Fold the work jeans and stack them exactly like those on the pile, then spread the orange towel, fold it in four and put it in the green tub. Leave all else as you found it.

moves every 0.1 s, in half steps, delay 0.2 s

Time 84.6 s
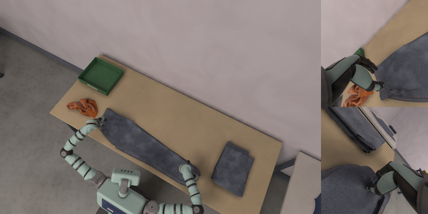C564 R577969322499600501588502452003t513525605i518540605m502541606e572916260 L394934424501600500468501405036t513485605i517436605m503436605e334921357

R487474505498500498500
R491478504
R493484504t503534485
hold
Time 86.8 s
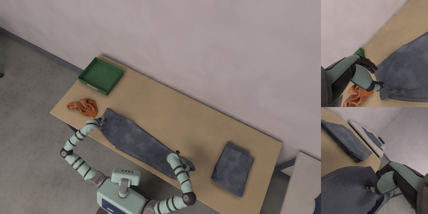C564 R559938332517598491586481453002t513526605i518541605m502541607e554884278 L393935424501600500468501405036t513485605i517436605m503436605e334921358

R494492501500500498500e488494513
hold
R500496498
R499496496
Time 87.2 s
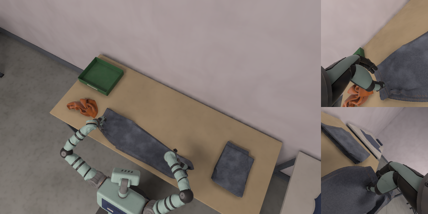C564 R557937333519598490586479453002t513526605i518541605m502541607e550882280 L393935424501600500468501405036t513485605i517436605m503436605e334921358

hold
hold
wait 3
R501496496
B500504500
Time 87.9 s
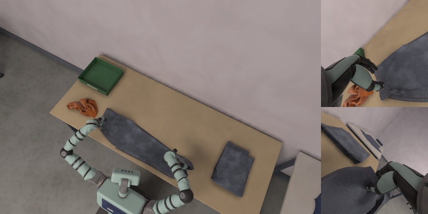C564 R557937333519598490586479453002t513526605i518541605m502541607e550882280 L393935424501600500468501405036t513485605i517436605m503436605e334921358

B500513500
B500523500
B500534500
B500544501
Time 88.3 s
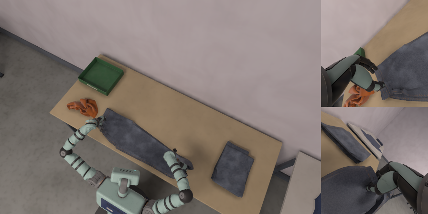C564 R553937335518598490586480453002t513526605i518541605m502541607e546882282 L390934426500600501468501405036t513485605i517436605m503436605e329921360

B500552501
B500558500
B500562500
B500564501
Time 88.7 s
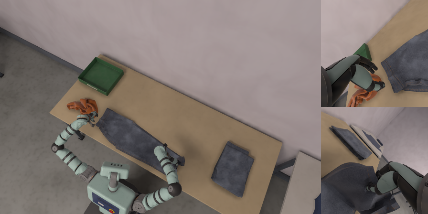C564 R533937346519598490586479453002t513526605i518541605m502541607e526882293 L369934437500600500468501405036t513485605i517436605m503436605e309921371

B500565501
B500563501
B500559501
R503498495 B500553501
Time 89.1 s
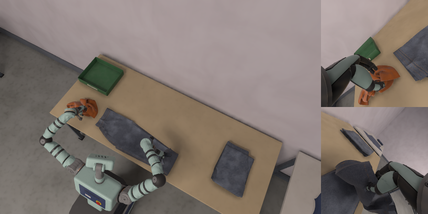C564 R507936360519598490586479453002t513526605i518541605m502541607e501882307 L343935451501600500468501405036t513485605i517436605m503436605e284921384

B500545500
B500536500
B500526500
B500515500
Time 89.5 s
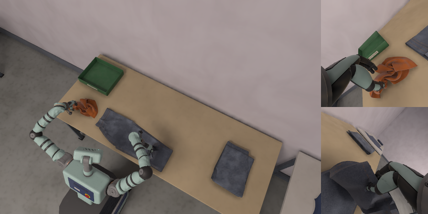C564 R489936370519598490586479453002t513526605i518541605m502541607e483882316 L325935460501600500468501405036t513485605i517436605m503436605e266921394

hold
hold
hold
hold
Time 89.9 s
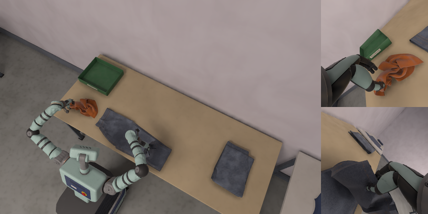C564 R486937372519598490586479453002t513526605i518541605m502541607e480882318 L322934462500600500468501405036t513485605i517436605m503436605e262921395

hold
R498496498
hold
hold
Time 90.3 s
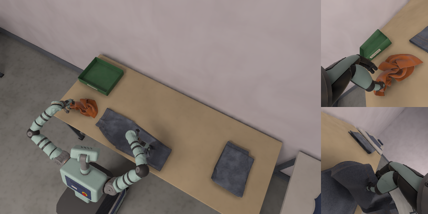C564 R486937372519598490586479453002t513526605i518541605m502541607e480882318 L321935462501600500468501405036t513485605i517436605m503436605e262921395

hold
hold
hold
hold
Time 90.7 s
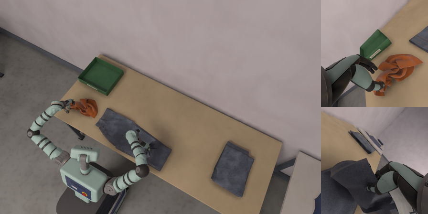C564 R486937372519598490586479453002t513526605i518541605m502541607e480882318 L322935462501600500468501405036t513485605i517436605m503436605e262921395

hold
hold
hold
hold
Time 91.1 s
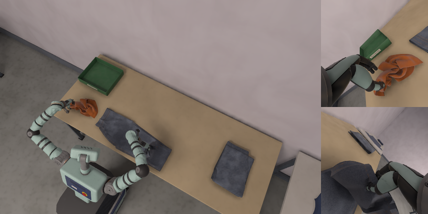C564 R486937372519598490586479453002t513526605i518541605m502541607e480882318 L322935462501600500468501405036t513485605i517436605m503436605e262921395

hold
hold
hold
R498498498500500498500
R494502501497500495500
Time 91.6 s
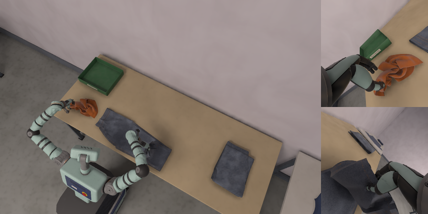C564 R486937372519598490586479453002t513526605i518541605m502541607e480882318 L322935462501600500468501405036t513485605i517436605m503436605e262921395

R491506504496500493500
R487508507496500489500
R485512507493500487500
R483516508491500486500
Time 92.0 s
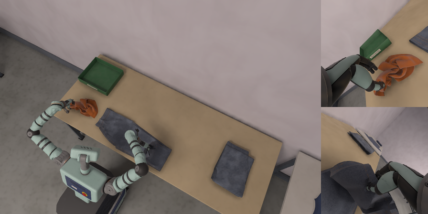C564 R484938373523596488585474454002t513526605i518541605m502541607e477881323 L322935462501600500468501405036t513485605i517436605m503436605e262921395

R484520510491500486500e467498550
R482520510493500485500
R484522510493500485500
R484524510491500486500e464506552
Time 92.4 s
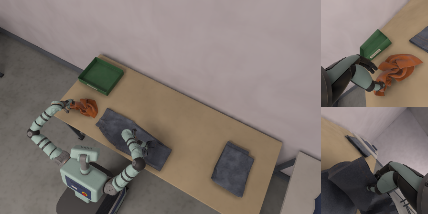C564 R481943375534592481581461456002t513526605i518541605m502541607e471880332 L322935462501600500468501405036t513485605i517436605m503436605e262922395

R484526510491500486500e462508553
R484524510493500485500
R484526510493500485500
R484528510493500485500e459520551
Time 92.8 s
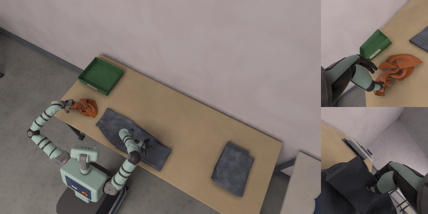C564 R478948378545586475575449459002t513527605i518541605m502541607e463882343 L322935462501600500468501405036t513485605i517436605m503436605e262921395

R483532508491500486500
R483532508491500486500i496478487
R486536509493500485500
R486538509493498485500
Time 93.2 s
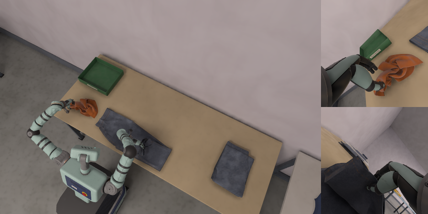C564 R474956380555578470568437462002t513527605i518541605m502541607e454887353 L322935462501600500468501405036t513485605i517436605m503436605e262921395

R484540510493498485500e454540546
R485542507493500487500
R485540507493500487500
R489536506494500489500
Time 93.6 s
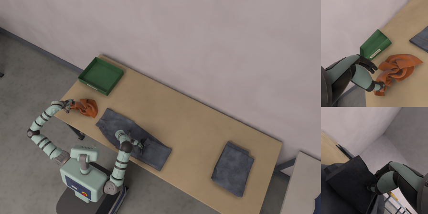C564 R471965383564569465561428467001t513527605i518541605m502541607e445896363 L322935462501600500468501405036t513485605i517436605m503436605e262921395

R493526504496500493500
R494516499497500495500
R498506498
hold
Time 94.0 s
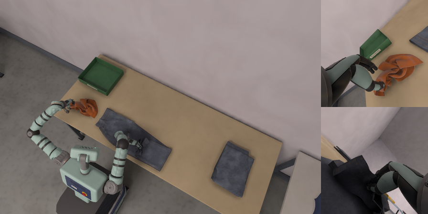C564 R469972384568562462555422470001t513527605i518541605m502541607e440903368 L322935462501600500468501405036t513485605i517436605m503436605e262921395

R502498498
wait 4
R501498496500500498500
hold
hold
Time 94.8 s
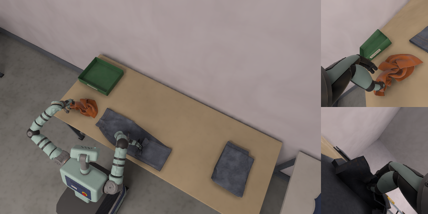C564 R468972384569562462554421470001t513527605i518541605m502541607e440904369 L322935462501600500468501405036t513485605i517436605m503436605e262921395

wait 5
Rt503530486i496479489m502488493
Rt502519492i498492495m501498496
Rt500501499i500509501m501512500
Rt500493500i500512500m500513500
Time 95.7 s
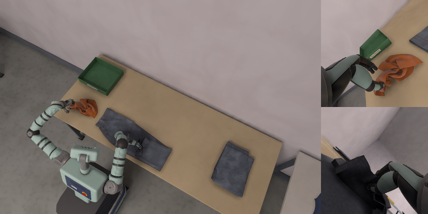C564 R468973384569561462554421471002t513527605i518542605m503542607e439904369 L322935462501600500468501405036t513485605i517436605m503436605e262921395

Rt500490501i501515500m501515499
Rt500490501i500512499
Rt500496500i500506500m500504499
Ri500501500
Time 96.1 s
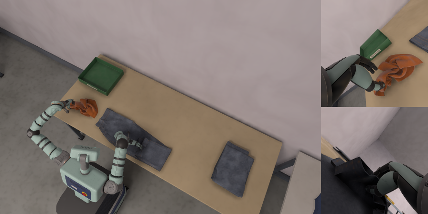C564 R468973384569561462554421471025t513520605i518558605m504558605e439904369 L322935462501600500468501405036t513485605i517436605m503436605e262921395

Rt500501500
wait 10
R492498502503500504500
R483500508503500505500
R476502511506500507500
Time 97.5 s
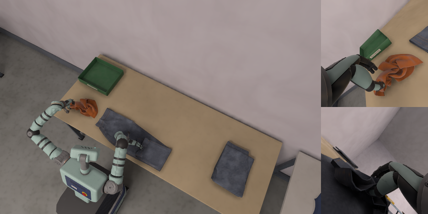C564 R468973384569561462554421470026t513520605i518559605m503559605e439904369 L322935462501600500468501405036t513485605i517436605m503436605e262921395

R468502515506500511500
R463500518507500515500
R461498520509500514500
R463494518510500516500
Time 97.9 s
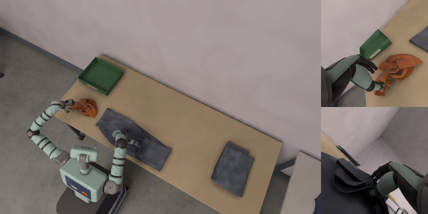C564 R462974388565568464559426467026t513520605i518559605m503559605e437904369 L322935462501600500468501405036t513485605i517436605m503436605e262921395

R467490517510498516500
R470488514510500516500
R474488512510500516500e512498498
R478486511510498516500e520498496
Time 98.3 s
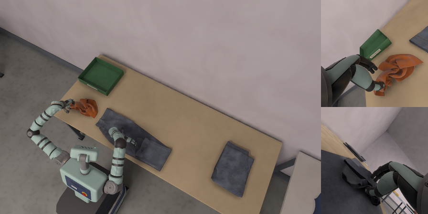C564 R453973393556577470568436463026t513520605i518559605m503559605e437902368 L322935462501600500468501405036t513485605i517436605m503436605e262921395

R480482510510496516500e519492492
R479478508508496517500e513488491 L501496496
R481474508508496517500
R481468506510496516500
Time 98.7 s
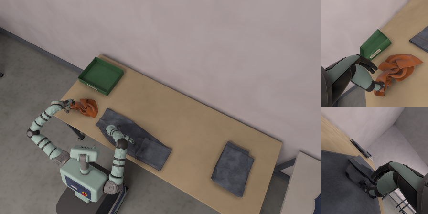C564 R447970396546586476576448460026t513520605i518559605m503559605e441899366 L322935462501600500468501405036t513485605i517436605m503436605e262921395

R483466506508496517500
R487462505508496517500
R489460504510496516500
R490460502507496515500
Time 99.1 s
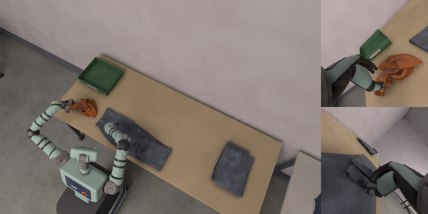C564 R443964398535592483583461460026t513520605i518559605m503559605e445894362 L322935462501600500468501405036t513485605i517436605m503436605e262921395

R492462502507496513500
R496472501504498509500
R498480498503498505500
R500488498
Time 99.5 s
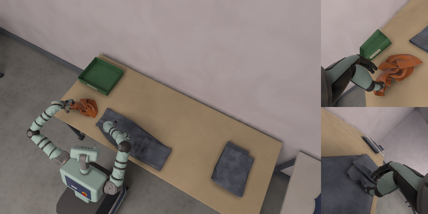C564 R440956400525596489588472461026t513520605i518559605m503559605e448890358 L322935462501600500468501405036t513485605i517436605m503436605e262921395

R502494498500500502500
hold
hold
R514498491502500502500t500495500i500505500m500505500
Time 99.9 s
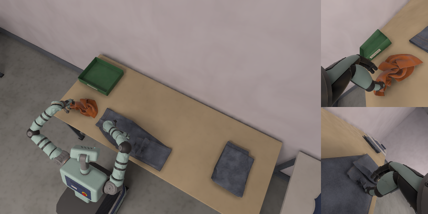C564 R440954400523597490589475461026t513520605i518559605m503559605e448889358 L322935462501600500468501405036t513485605i517436605m503436605e262921395

R529498484503502505500t500489500i500511500m500511500
R546498476504504511500t500485500i500515500m500515500
R559498471507504515500t500487500i500512500m500512500
R569500467510504516500
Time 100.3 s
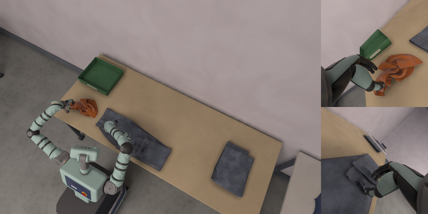C564 R444954398520598491589478460040t513513605i518566606m503566605e456889354 L322935462501600500468501405036t513485605i517436605m503436605e262921395

R572504465510504518500e587520445
R567506468508504521500e584526442
R561508471508504521500
R556508472510504518500
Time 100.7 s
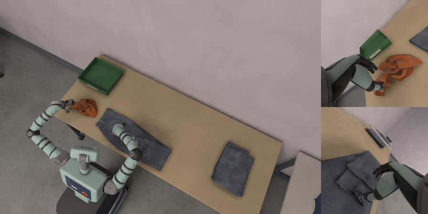C564 R459956391506600498590494457060t513503605i518575606m503575605e475892341 L322935462501600500468501405036t513485605i517436605m503436605e262921395

R548510474510504518500
R541512479510504520500
R533518483510504520500
R525526485508504519500
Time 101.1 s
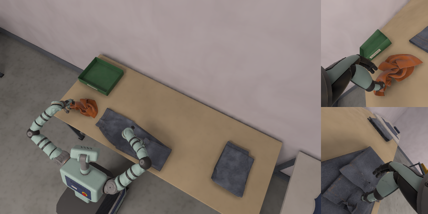C564 R470958386491599506588511454060t513502605i518575606m503575605e487897329 L322935462501600500468501405036t513485605i517436605m503436605e262921395

R520534488508502517500
R514544491509502514500
R511550492509500513500
R505542493506500511500
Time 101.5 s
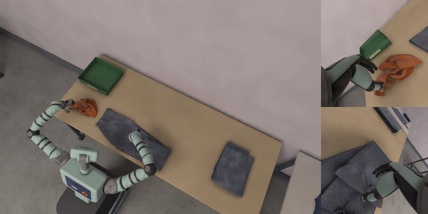C564 R475965384477597512585526453060t513502605i518575606m503575605e494905322 L322935462501600500468501405036t513485605i517436605m503436605e262921395

R503530495504500507500
R502514498503500504500
hold
hold
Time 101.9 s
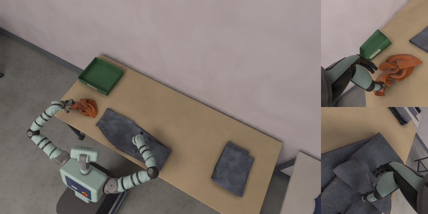C564 R476974384470594516582534454060t513502605i518575606m503575605e496910320 L322935462501600500468501405036t513485605i517436605m503436605e262921395

hold
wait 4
R495498503
R487498507
R480498510
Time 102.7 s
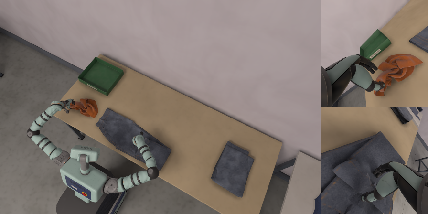C564 R475974384470594517582534455060t513502605i518575606m503575605e496910320 L322934462501600500468501405036t513485605i517436605m503436605e262921395

R472498514
R468498515
R465496517
R463490520
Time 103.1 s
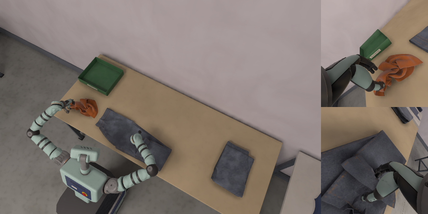C564 R470975387470594516582534454060t513502605i518575606m503575605e494910326 L322935462501600500468501405036t513485605i517436605m503436605e262921395

R463486518
R463486518
R463486518
R463492518
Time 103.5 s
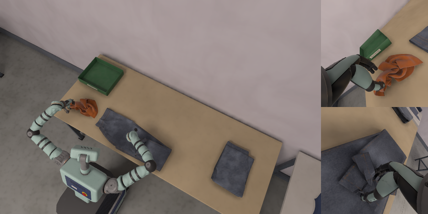C564 R461973392470594516582534454060t513502605i518575606m503575605e491909333 L322935462501600500468501405036t513485605i517436605m503436605e262921395

R463500518
R463504518
R463504518
R461500520500500498500
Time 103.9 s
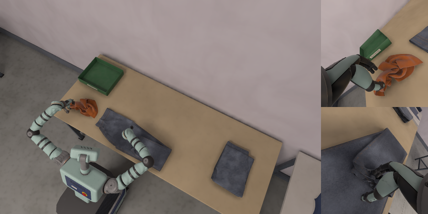C564 R453973397470594516582534454060t513502605i518575606m503575605e486909340 L322935462501600500468501405036t513485605i517436605m503436605e262921395

R461494518497498495500
R466488515496498493500
R474482512496498493500
R478476511496498491500
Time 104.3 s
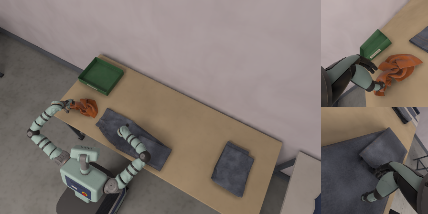C564 R444972401474596514584530454060t513502605i518575606m503575605e480908348 L322935462501600500468501405036t513485605i517436605m503436605e262921395

R479468508496498491500
R481460506496498491500
R483454506496498491500
R488452502496498491500
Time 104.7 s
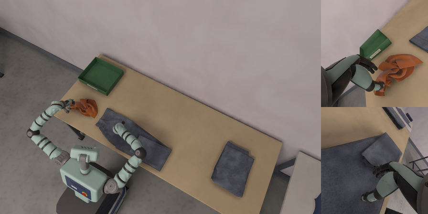C564 R440966403481598510587522455060t513502605i518575606m503575605e472902353 L322935462501600500468501405036t513485605i517436605m503436605e262921395

R492454500496498493500
R496462499497498495500
R500472498497500496500
R502486498500500498500
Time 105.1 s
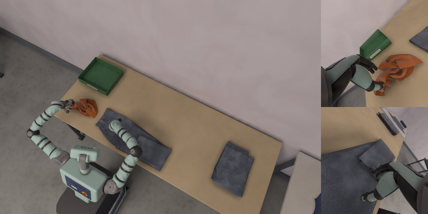C564 R438956404486599507588515456060t513502605i518575606m503575605e465895353 L322935462501600500468501405036t513485605i517436605m503436605e262921395

R502494498
hold
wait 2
Le503504505
Le504514511
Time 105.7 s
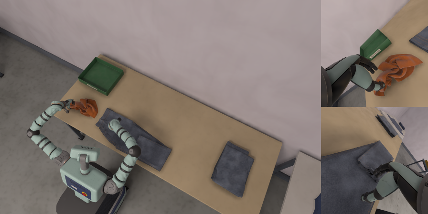C564 R438955404487599506588514456060t513502605i518575606m503575605e464894353 L322935462501600500468501405036t513485605i517436605m503436605e262921395

Le505520515
Le505522515
Le511528522
Le511538524
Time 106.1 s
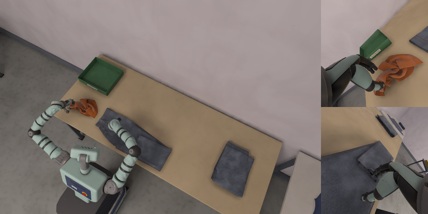C564 R438955404487599506588514456060t513502605i518575606m503575605e464894353 L322934462501600500468501405036t513485605i517436605m503436605e263926398

Le516538527
L503498495t500503500i500497500m500497500e520536527
R507494494500498498500 L511498494500496500500t500504500i500496500m500496500e516512519
R514490491500494498500 L520496490500490500500
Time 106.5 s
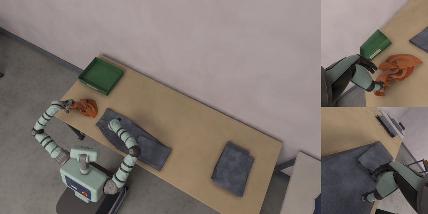C564 R438955404487599506588514456060t513502605i518575606m503575605e465894353 L322935462501600500468501405036t513485605i517436605m503436605e266934404

R523486483500492498500 L530494486500484500500
R530482477500490498500 L540496484500478500500
R538480474500486498500 L547500482500474500500e515440501
R541478471499484496500 L549504482500472500500e528478525
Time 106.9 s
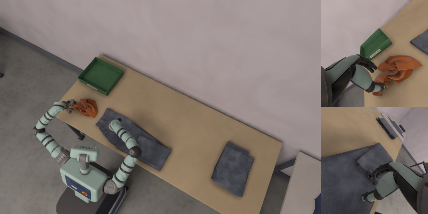C564 R442953402488599506591513460060t513502605i518575606m503575605e467892349 L327935460500600500477500403043t513488605i518433605m503433605e267925403

R543478469499486496500 L550506484500470500500
R545476468497486496500 L552506487500470498500
R544474466497484496500 L552504487502470500500
R543476461499484496500 L552506485500470500500
